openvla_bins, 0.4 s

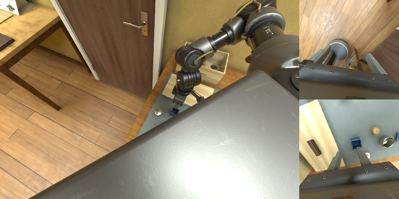R 150 16 713, 0 47 88, -48 78 -41, 48. L -502 141 402, 0 47 88, 5 -88 47, 110. Base. Head -30 62. Camera 739, 0 -47 -88

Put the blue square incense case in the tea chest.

117 150 134 128 128 128 112 128 128 128 128 128 128 255 128 128 128 128 128
